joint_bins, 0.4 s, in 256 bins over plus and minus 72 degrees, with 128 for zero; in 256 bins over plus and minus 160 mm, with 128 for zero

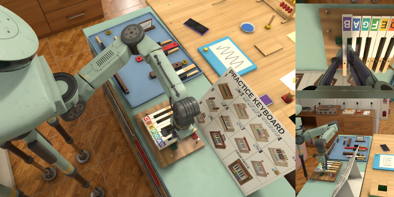R joints -20 105 84 113 -106 -89 -94, 575 -274 70, 0 0 -100, 0 100 0, 11. Torso joints 536. Base. Camera 293 -545 1012, 23 45 -86, 89 -46 0

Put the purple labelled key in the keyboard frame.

128 127 129 129 130 129 128 0 128 128 128 128
